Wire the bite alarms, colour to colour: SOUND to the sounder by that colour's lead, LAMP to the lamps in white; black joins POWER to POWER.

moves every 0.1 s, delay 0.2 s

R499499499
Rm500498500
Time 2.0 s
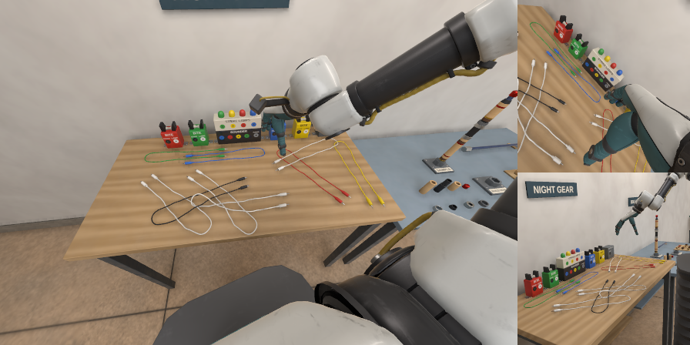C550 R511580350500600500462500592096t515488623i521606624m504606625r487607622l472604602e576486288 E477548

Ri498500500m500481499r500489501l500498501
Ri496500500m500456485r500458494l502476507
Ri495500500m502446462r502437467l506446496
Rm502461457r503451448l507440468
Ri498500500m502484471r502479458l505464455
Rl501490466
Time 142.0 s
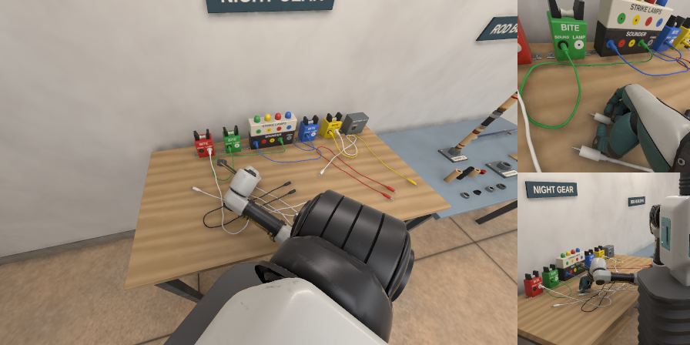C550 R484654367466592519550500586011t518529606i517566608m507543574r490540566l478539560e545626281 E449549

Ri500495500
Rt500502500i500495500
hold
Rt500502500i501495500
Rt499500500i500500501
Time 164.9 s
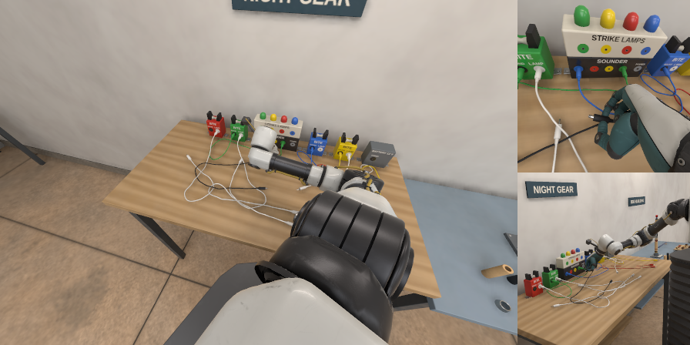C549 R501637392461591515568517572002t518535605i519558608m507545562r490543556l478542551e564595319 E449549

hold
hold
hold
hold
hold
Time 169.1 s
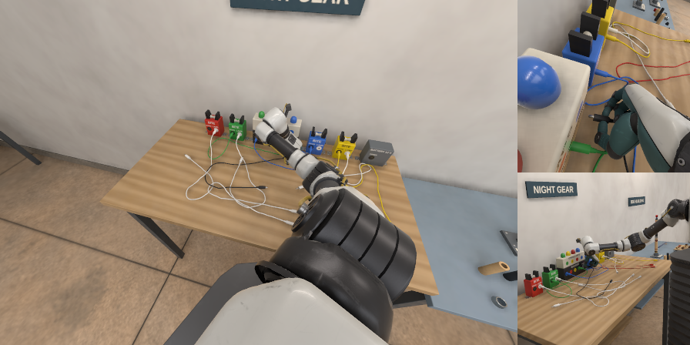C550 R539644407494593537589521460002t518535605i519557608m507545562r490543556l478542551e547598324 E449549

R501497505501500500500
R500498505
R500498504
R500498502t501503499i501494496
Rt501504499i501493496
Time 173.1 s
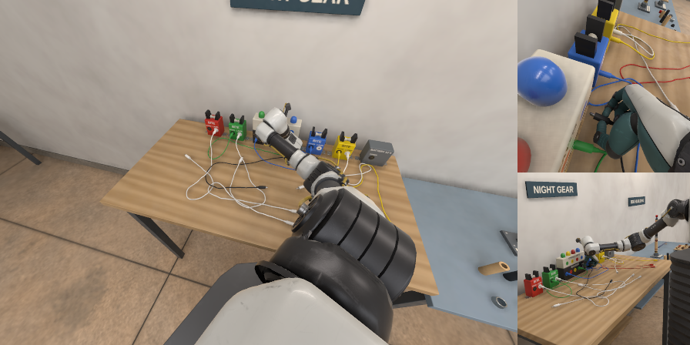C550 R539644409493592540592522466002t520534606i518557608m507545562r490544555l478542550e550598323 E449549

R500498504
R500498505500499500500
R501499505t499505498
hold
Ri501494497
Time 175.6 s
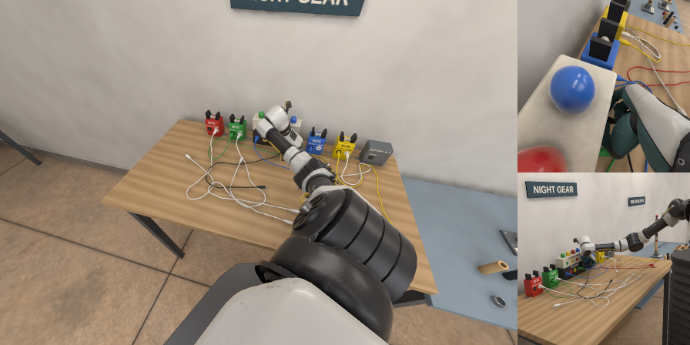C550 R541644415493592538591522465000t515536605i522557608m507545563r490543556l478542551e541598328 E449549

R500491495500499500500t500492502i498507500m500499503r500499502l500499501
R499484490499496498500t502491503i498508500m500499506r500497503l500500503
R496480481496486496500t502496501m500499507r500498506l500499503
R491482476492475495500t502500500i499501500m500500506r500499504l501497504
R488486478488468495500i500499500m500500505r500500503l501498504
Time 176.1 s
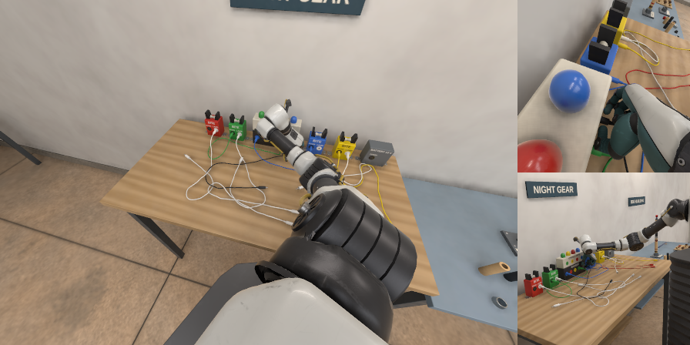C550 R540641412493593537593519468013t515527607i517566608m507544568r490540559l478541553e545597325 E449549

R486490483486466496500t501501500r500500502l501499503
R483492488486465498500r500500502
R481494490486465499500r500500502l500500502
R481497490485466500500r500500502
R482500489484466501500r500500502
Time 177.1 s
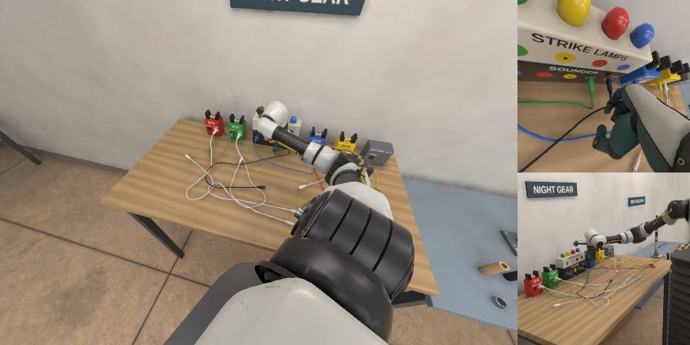C550 R526638397487597479574524563011t517528606i517566608m507544574r490540566l479539559e561589324 E449549

R490501490487465506500
R491501490487465507500
R492501490488465507500
R493501489489466508500
R493500488490466509500
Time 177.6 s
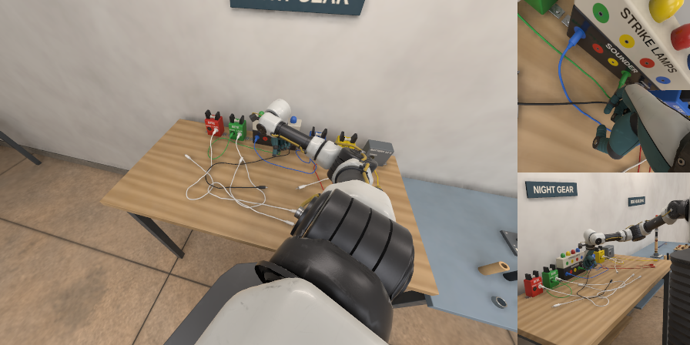C550 R521639392498588453527546585011t517528606i517566608m507544574r490540566l479539559e562586325 E449549

R494499487490465510500
R495498486491465510500
R496498485492465511500
R498498484492465512500
R499499484492465513500
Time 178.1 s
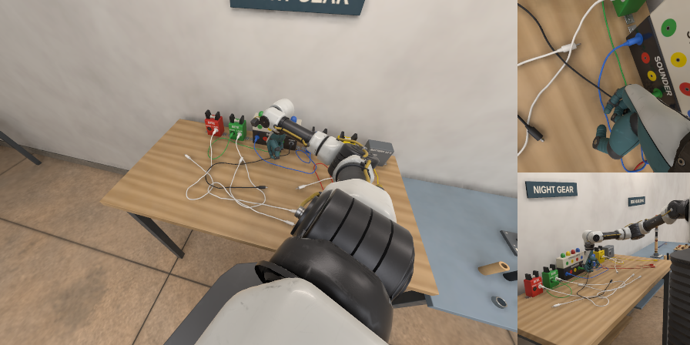C550 R519640386516580443472559575011t517528606i517566608m507544574r490540566l479539559e562584327 E449549

R500499483493466513500
R500499482494466514500
R502499481494467514500
R503498480495467515500
R504497479495466515500
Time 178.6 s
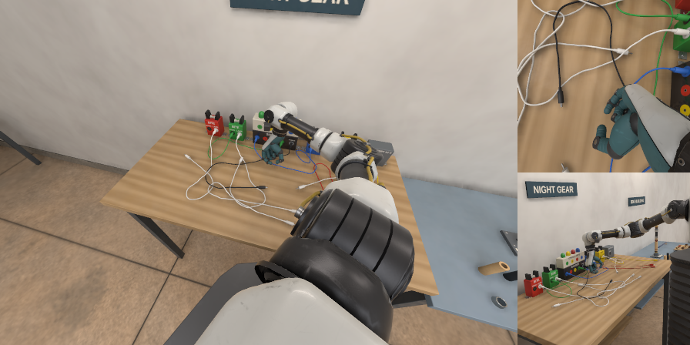C550 R519640378531579447425555538011t517528606i517566608m507544574r490540566l479539559e564581327 E449549

R504497479495466516500
R504496478495466517500
R505496477495467517500
R505496476495467517500
R505496475495467517500
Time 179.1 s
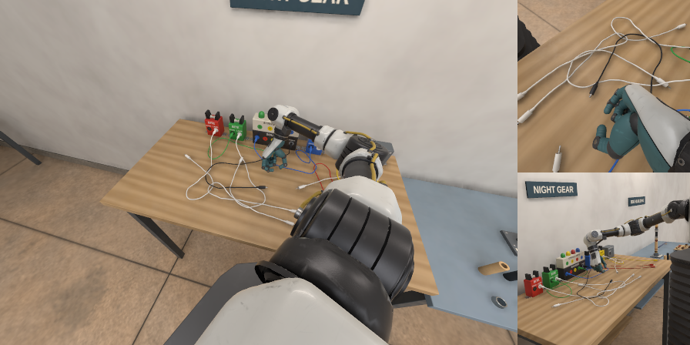C550 R521640369536584459407533486011t517528606i517566608m507544574r490540566l479539559e566578327 E449549

R505496475495468517500
R504495474496469515500
R502496475496473513500
R499497477497480509500
R497499481498487505500
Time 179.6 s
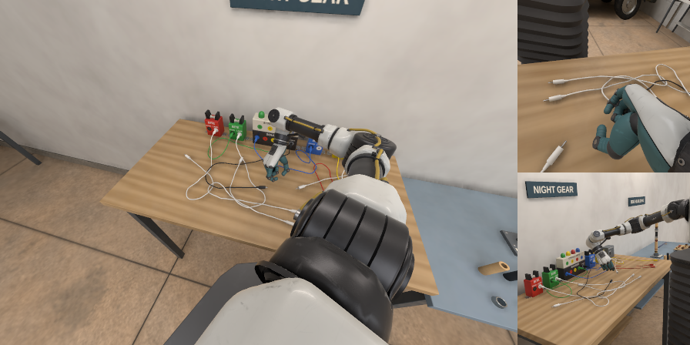C550 R523639358531591471422507438011t517528606i517566608m507544574r490540566l479539559e569574327 E449549

R498499487499493502500
R499499494
hold
hold
B499499497
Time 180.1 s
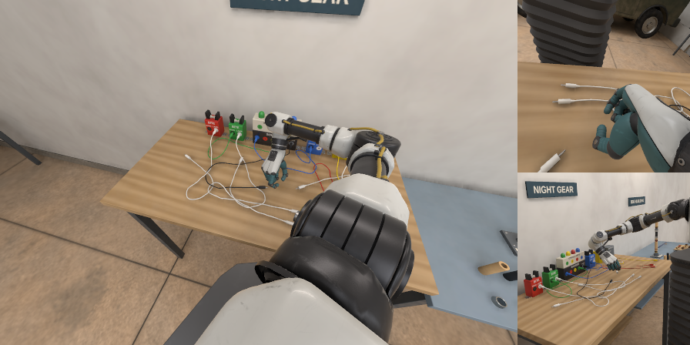C550 R523639353529592474434500425011t517528606i517566608m507544574r490540566l479539559e570573327 E449549

B497497488
B494494475
B490490461
B487487449
B485485439
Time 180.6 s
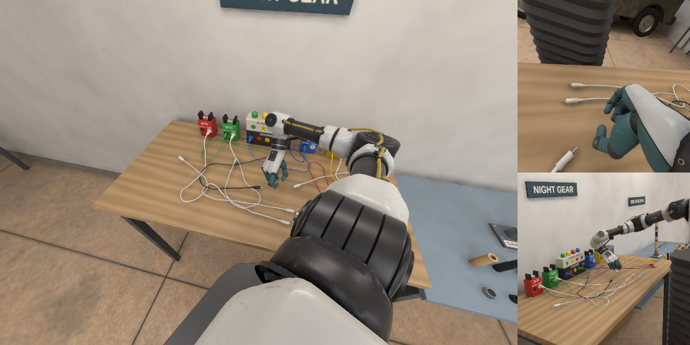C550 R523639353530592474433500425011t517528606i517566608m507544574r490540566l479539559e569573327 E449549

R501498498 B483484432
B481482425
B480481421
B480481421
B480482421
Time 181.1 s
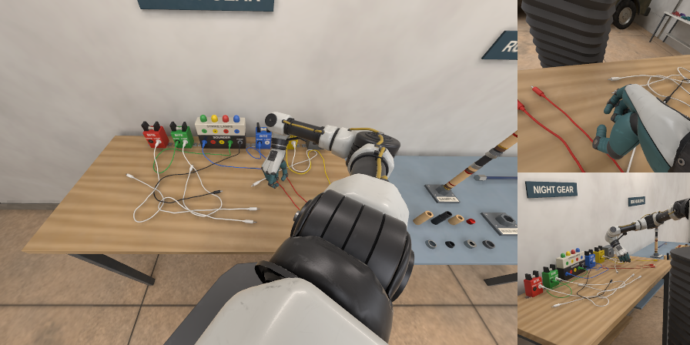C550 R523639352529592474433500425011t517528606i517566608m507544574r490540566l479539559e566573328 E449549

B481483427
B483484434
B485486442
B489489453
B492492466
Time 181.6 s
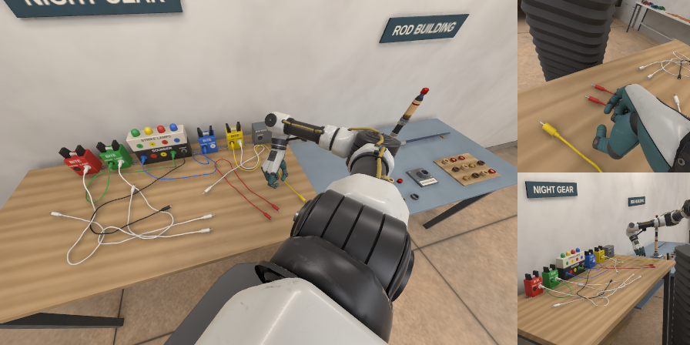C550 R522639352529592474433500426011t517528606i517566608m507544574r490540566l479539559e566573328 E449549

B495495480
B498498492
hold
hold
hold
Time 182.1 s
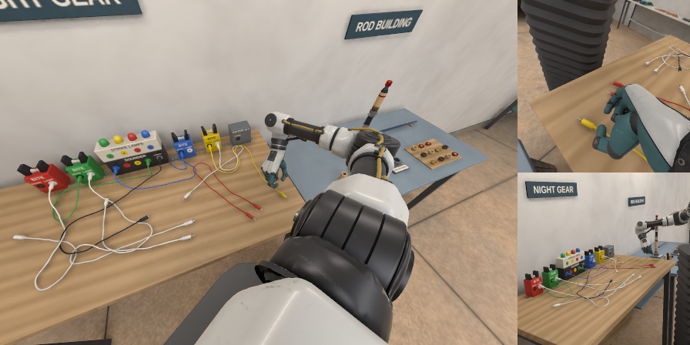C550 R522639352529592474433500426011t517528606i517566608m507544574r490540566l479539559e569573327 E449549

hold
hold
hold
hold
R501503496500501500500
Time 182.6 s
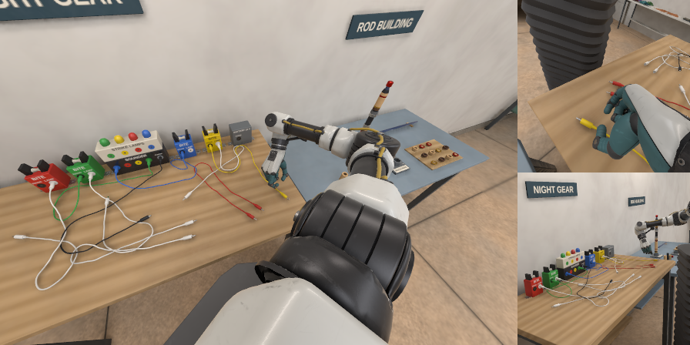C550 R523639353529592474433500425011t517528606i517566608m507544574r490540566l479539559e570573327 E449549

R504509493500502500500
R507517490500505500500
R508521489501507500500
R507524489500507500500
R506524491
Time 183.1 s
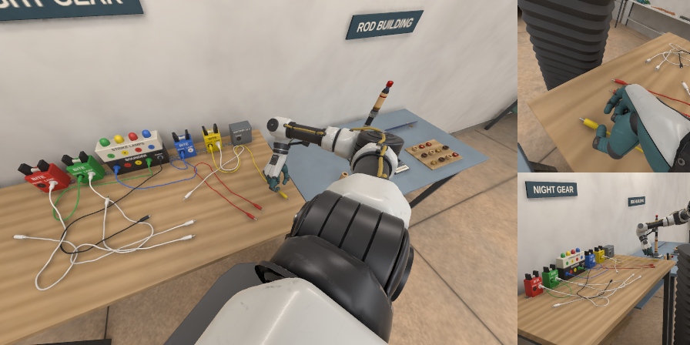C550 R525644350528592472430500428011t517528606i517566608m507544574r490540566l479539559e572572326 E449549

R503520494500502500500
R501514496
R500507497
hold
hold
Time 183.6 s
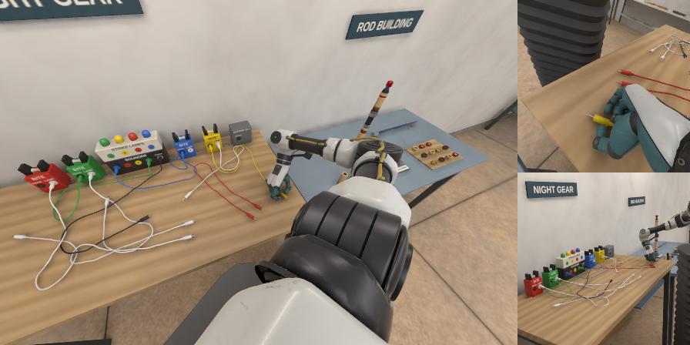C550 R527654347527592471426500432011t517528606i517566608m507544574r490540566l479539559e573576323 E449549

Rt500505500i501495500
hold
Ri501495500
Ri500495500
R499499499
Rt499502500i500496500
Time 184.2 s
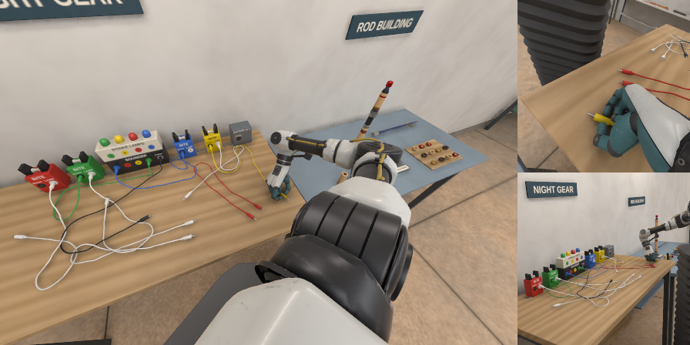C550 R527654347527592471427500432005t518533606i518561607m507544574r490540566l479539559e573577323 E449549

Rt500500499i500499499
Rt500505497i501495497m500500498r500501498l500501498
Rt501509496i502492495m500500497r500500497l501500497
Rm500500497r500500497l501501497
Rt500505499i500495499m500500497r500500497l501501498
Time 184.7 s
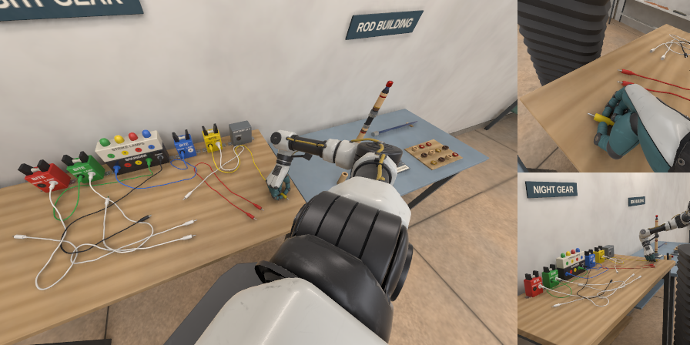C550 R527654347527592471426500432002t518534605i519557607m507544573r490540565l479539559e573577323 E449549

Rt500503499i500496499m500500497r500500497l500500498
Rm500500497r500500497l500500498
Rt500505498i501495498m500500497r500500497l500500498
Rt501504498i501496498m500500497r500501497l500501498
Rt501505498i501495498m500500497l500501498
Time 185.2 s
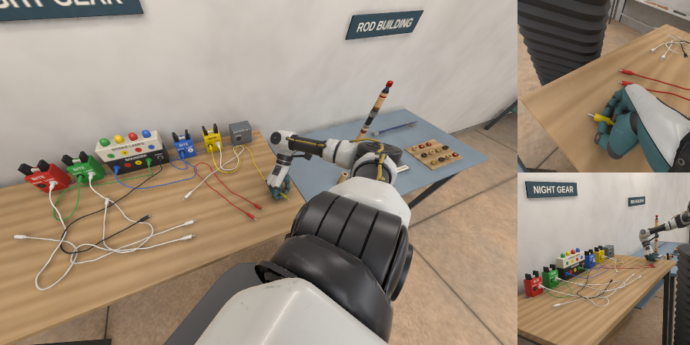C550 R527654347527592471427500432001t518534606i519557607m507544568r490540560l479540555e573577323 E449549

R498494500t501507497i501493497m500500497r499501498l500501498
R496484502498500499500t500506497i501494497m500501498
R488471507497504496500t500504498i501495498m500501498r500501499l500501499
R478458512496510493500i500496498
R469454517498518489500i500496498r500502499
